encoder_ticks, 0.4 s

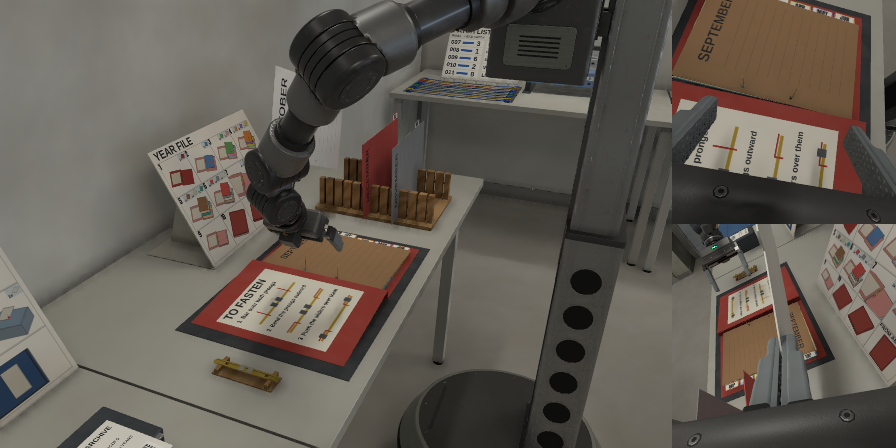R joints 74 46 -103 92 -16 30 67, 550 -140 325, 6 89 -44, 98 -14 -15, 0. L joints 67 59 -122 86 -17 31 -149, 415 339 145, -1 -70 -71, -100 1 0, 110. Torso joints 915. Base. Camera -40 1306 690, 35 -83 -43, -92 -39 1
2892,2576,881,3091,1866,2389,2809,0,2815,2716,663,3030,1857,2403,354,110,915,0,0,2048

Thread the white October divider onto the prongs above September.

2770,2535,970,3159,1945,2221,2980,0,2815,2716,663,3031,1857,2403,354,110,915,0,0,2048
